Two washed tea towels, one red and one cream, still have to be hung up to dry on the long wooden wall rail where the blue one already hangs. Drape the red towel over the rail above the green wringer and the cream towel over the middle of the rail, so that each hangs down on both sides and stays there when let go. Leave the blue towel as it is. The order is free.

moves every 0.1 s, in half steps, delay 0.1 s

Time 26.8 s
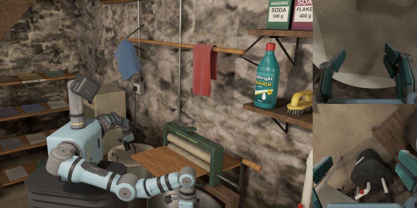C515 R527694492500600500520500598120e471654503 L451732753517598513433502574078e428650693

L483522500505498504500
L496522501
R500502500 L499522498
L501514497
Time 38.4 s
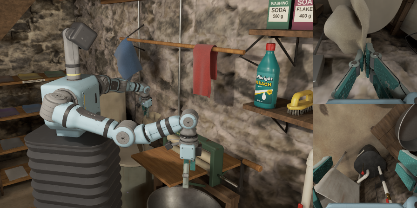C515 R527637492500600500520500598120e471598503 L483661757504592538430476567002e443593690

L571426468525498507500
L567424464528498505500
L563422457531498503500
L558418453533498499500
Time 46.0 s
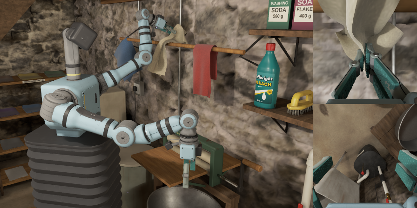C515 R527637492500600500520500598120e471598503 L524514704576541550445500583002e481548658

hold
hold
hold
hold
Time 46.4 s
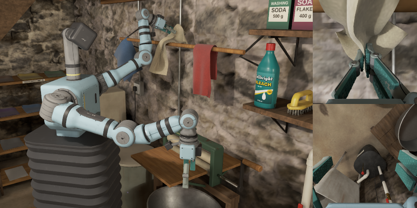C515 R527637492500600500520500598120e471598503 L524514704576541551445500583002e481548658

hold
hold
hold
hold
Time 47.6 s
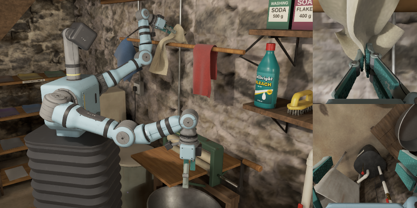C515 R527637492500600500520500598120e471598503 L524514704576541551445500583002e481548658

hold
hold
hold
hold
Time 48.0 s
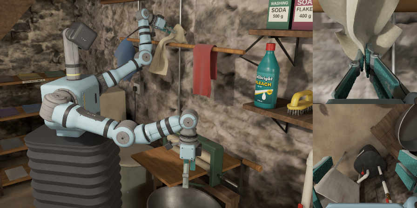C515 R527637492500600500520500598120e471598503 L524514704576541551445500583002e481548658

hold
hold
hold
hold
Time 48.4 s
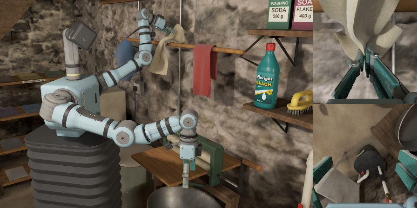C515 R527637492500600500520500598120e471598503 L524514704576541551445500583002e481548658

hold
hold
hold
hold
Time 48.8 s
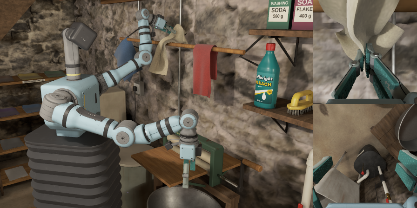C515 R527637492500600500520500598120e471598503 L524514704576541551445500583002e481548658

L497500499500500500540
L497500499500500500540
L500500500500500500540
L500498500500500500540
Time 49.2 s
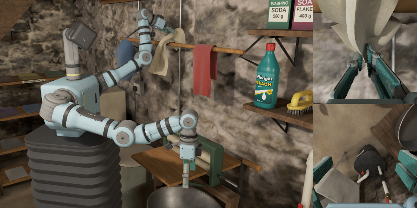C515 R527637492500600500520500598120e471598503 L523514704576541551445500583015e481548658

L500498500500500500527
hold
hold
L489492498505498489500
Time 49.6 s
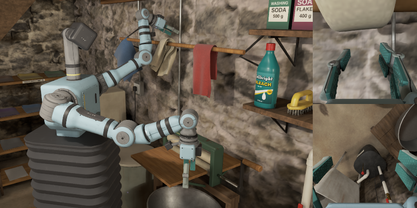C515 R527637492500600500520500598120e471598503 L524514704576541551445500583060e481548658

L473482496509498477500
L464476491513498469500
L461476483517498469500
L460478474520498472500
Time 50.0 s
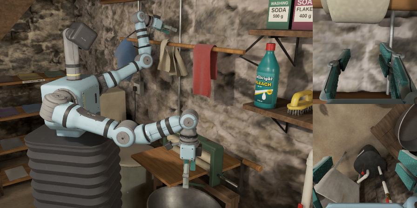C515 R528638492500600500520500598120e471598503 L519511703580527554443503582060e481554661

L457480466522500475516
L453482464523496477500
L447484466523492477528
L446486467520490476500
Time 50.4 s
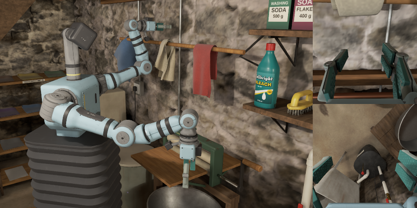C515 R527637492500600500520500598120e471598503 L510507696581502559441501581075e479563667

L443486466519490475520
L442488462520490476500
L442492458520490476522
L444496451522494475500
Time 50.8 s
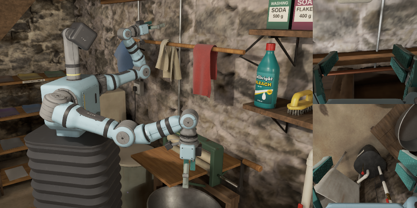C515 R527637492500600500520500598120e471598503 L498504689574479563435500576105e477569671

L445500445523496477500
L464500462516498484500
L484500484
hold
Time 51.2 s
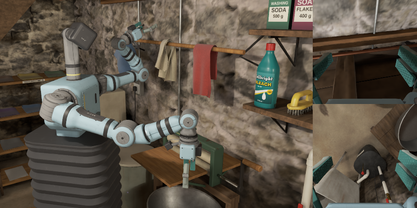C515 R527637492500600500520500598120e471598503 L488504679567458562432500573120e474573675

hold
hold
hold
hold
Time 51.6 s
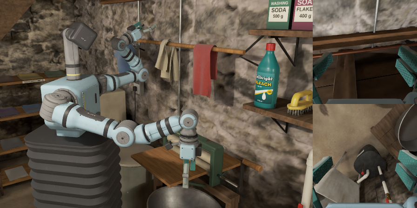C515 R527637492500600500520500598120e471598503 L488504679567458562432500574120e474573675

hold
hold
hold
hold
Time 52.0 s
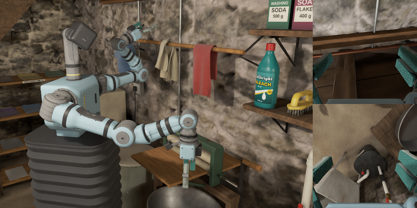C515 R527637492500600500520500598120e471598503 L488504679567458562432500574120e474573675

hold
hold
hold
hold
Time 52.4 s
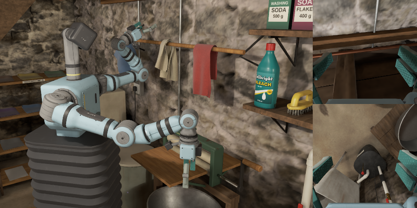C515 R527637492500600500520500598120e471598503 L488504679567458562432500574120e474573675

hold
hold
hold
hold
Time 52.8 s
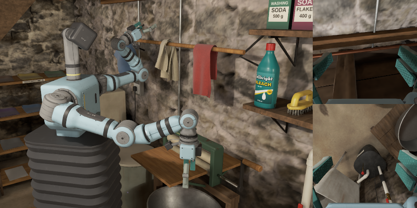C515 R527637492500600500520500598120e471598503 L488504679567458562432500574120e474573675

hold
hold
hold
hold
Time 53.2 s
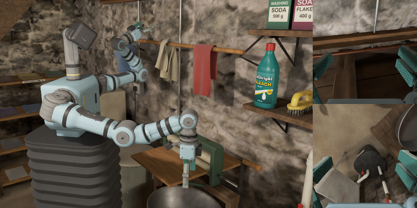C515 R527637492500600500520500598120e471598503 L488504679567458562432500574120e474573675

hold
hold
hold
hold
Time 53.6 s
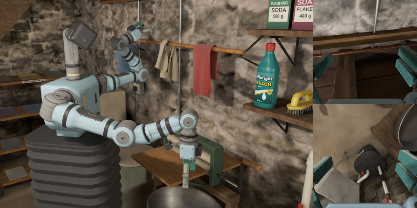C515 R527637492500600500520500598120e471598503 L488504679567458562432500574120e474573675

hold
hold
hold
hold
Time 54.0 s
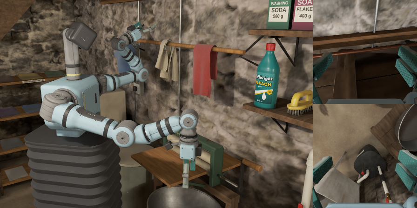C515 R527637492500600500520500598120e471598503 L488504679567458562432500574120e474573675

done
